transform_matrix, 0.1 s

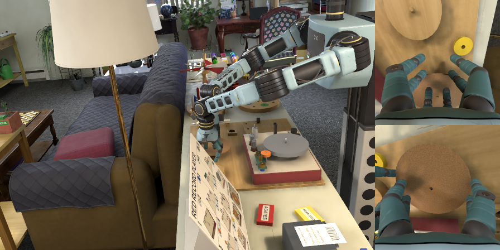R 537 -15 57, 3 16 -99, -18 -97 -16, 112, tips 19 -66 131, 19 68 130, -19 68 130, -19 -66 131. L 557 100 47, 0 0 -100, 98 -18 0, 45, tips 18 31 131, 19 -30 131, -19 -31 131, -19 31 131. Base. Camera 555 1353 772, 6 -91 -42, -100 -2 -10
right matrix: 0.984 -0.176 0.027 0.537 -0.178 -0.972 0.156 -0.015 -0.002 -0.158 -0.987 0.057; gripper: 0.112; thumb: 0.019 -0.066 0.131; index: 0.019 0.068 0.130; middle: -0.019 0.068 0.130; ring: -0.019 -0.066 0.131
left matrix: 0.177 0.984 0.001 0.557 0.984 -0.177 0.001 0.100 0.001 0.001 -1.000 0.047; gripper: 0.045; thumb: 0.018 0.031 0.131; index: 0.019 -0.030 0.131; middle: -0.019 -0.031 0.131; ring: -0.019 0.031 0.131
base: 0.000 0.000 0.000

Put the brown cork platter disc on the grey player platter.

right matrix: 0.984 -0.176 0.026 0.537 -0.178 -0.972 0.155 -0.013 -0.002 -0.158 -0.988 0.057; index: 0.019 0.065 0.131; middle: -0.019 0.065 0.131
left matrix: 0.179 0.984 0.001 0.556 0.984 -0.179 -0.001 0.098 -0.001 0.001 -1.000 0.048
